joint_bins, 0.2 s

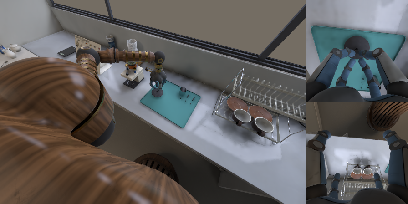R joints 102 98 -61 134 116 -104 -15, 365 -469 1303, 0 0 -100, 61 79 0, 195, tips 0 -110 179, 109 0 179, 0 109 179, -109 0 179. L joints 64 83 -102 106 80 -81 -86, 636 373 968, 0 0 -100, 64 77 0, 22, tips 0 21 179, 21 0 178, 0 -21 179, -20 0 178. Torso joints 407. Base. Camera 94 41 1640, 47 33 -82, 57 -82 0

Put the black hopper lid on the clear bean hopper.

128 128 128 128 128 128 128 255 128 128 128 128 128 128 128 128 128 128 128 128 128 127 127 127 126 129 127 29 128 128 128 128 128 128 128 128 128 128 128 128 128 128 128 128
